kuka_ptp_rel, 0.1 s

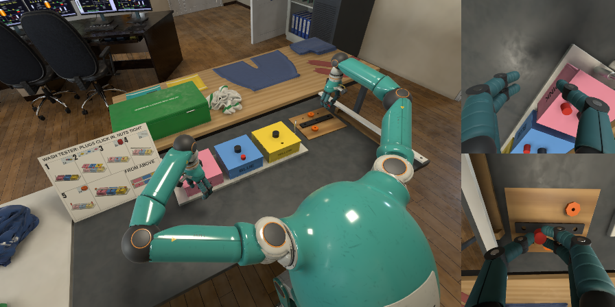R joints 124 83 -82 64 101 -100 -80, 591 -456 121, 0 -1 -100, 1 100 -1, 9, tips 0 -13 144, 12 13 146, -12 14 146. L joints 134 102 -85 118 -68 96 71, 425 331 125, 0 0 -100, 91 42 0, 59, tips 0 38 146, 12 -37 147, -12 -38 147. Torso joints 336. Base. Camera -131 398 850, 66 -25 -71, -44 -89 -9

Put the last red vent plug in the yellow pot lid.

R: PTP_REL {A1 1.88, A2 0.87, A3 -1.43, A4 3.44, A5 1.21, A6 0.00, A7 2.77}
R: GRIP(0.1)
L: GRIP(59.2)
